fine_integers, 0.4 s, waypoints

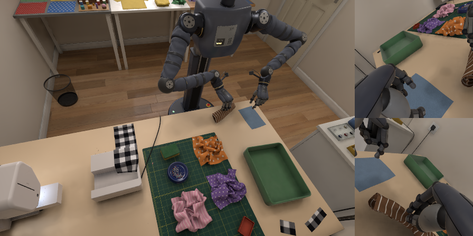R 378 -7 829, 25 10 -96, 89 36 27, 0, tips 14 41 125, 21 53 126, 3 52 126, -12 47 122, -28 48 109. L 395 182 828, 11 -24 -96, -94 30 -18, 25, tips 15 -19 124, 15 -75 125, 6 -43 74, -10 -40 66, -22 -39 60. Base. Camera 954 -574 1677, -54 23 -81, 28 96 8
37830,-702,82926,16571,24660,3328,0,1427,4054,12472,2142,5334,12615,343,5217,12574,-1234,4711,12210,-2793,4842,10947,39471,18181,82811,17838,-24866,4063,2510,1462,-1893,12410,1529,-7465,12530,643,-4342,7407,-982,-4001,6610,-2153,-3923,5980,0,0,0

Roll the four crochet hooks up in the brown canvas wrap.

38037,-615,83012,16625,24730,3290,0,1694,5971,11732,2028,4148,12163,412,4621,12290,-1233,4783,12206,-2783,4839,10947,39461,18191,82808,17838,-24865,4065,2494,1474,-1901,12411,1529,-7464,12528,656,-4353,7461,-986,-3993,6611,-2108,-3935,5896,1,-2,-1
